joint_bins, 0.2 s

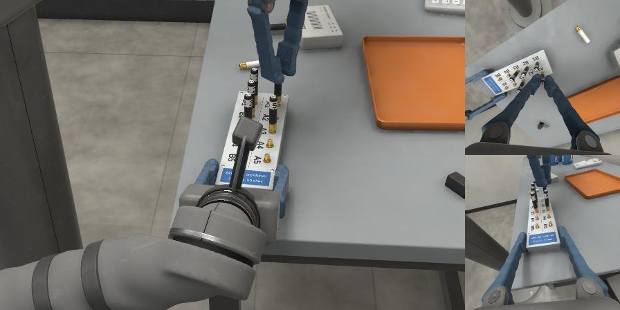R joints 20 23 -24 102 -121 109 -103, 404 -22 24, -28 86 -42, 95 31 0, 69. L joints 103 40 -109 129 -115 90 46, 378 131 84, 0 0 -100, 27 96 0, 8. Camera 694 -627 604, -35 69 -63, 90 45 -1

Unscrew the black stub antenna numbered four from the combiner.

128 128 128 128 128 128 128 121 118 130 139 129 120 139 211 1
